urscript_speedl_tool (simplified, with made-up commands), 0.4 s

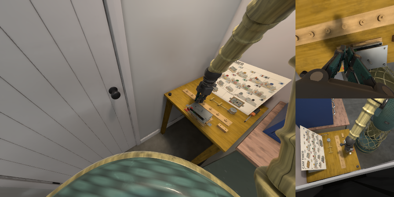R 381 535 501, 2 100 -1, 4 -1 -100, 8. Camera 1414, 0 72 70, 100 0 0

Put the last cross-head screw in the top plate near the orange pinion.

speedl(in_tool([0.001, -0.001, 0.015, 0.00, -0.01, 0.00]), a=5)
rq_move(240)
